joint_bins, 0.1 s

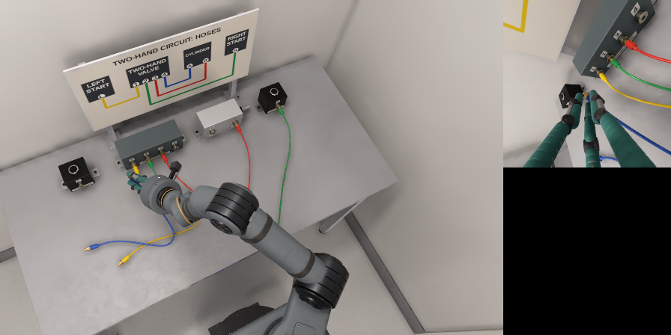R joints 47 -80 53 105 26 -35 -149, 690 175 126, 72 30 -62, 5 -92 -38, 17. Torso joints 812. Camera 175 185 1326, 30 -27 -91, -46 -88 11

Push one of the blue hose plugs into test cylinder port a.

134 128 126 134 127 125 131 0 128
